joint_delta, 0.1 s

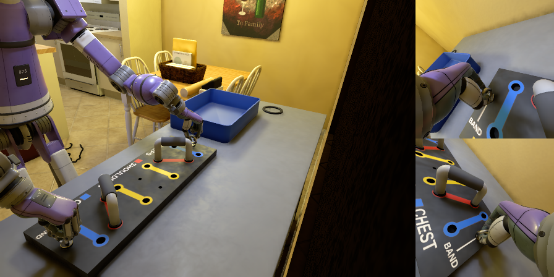R joints 48 35 -26 69 60 -60 -31, 565 -269 59, 0 0 -100, 83 56 0, 0, tips 15 36 122, 16 56 123, 6 44 73, -10 40 65. L joints 48 23 -29 76 -2 -89 75, 559 296 60, 0 0 -100, -54 -84 0, 0, tips 16 -36 122, 16 -57 123, 6 -44 73, -10 -40 65. Torso joints 512. Base. Camera 1025 -504 545, -40 79 -46, 88 47 6

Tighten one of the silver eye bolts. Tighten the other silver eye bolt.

R500500500500500500500506t499497502i499505502m500499501r500500502 L505495498491493494506507t500505502i499497502m500500502r500500502 B500500500
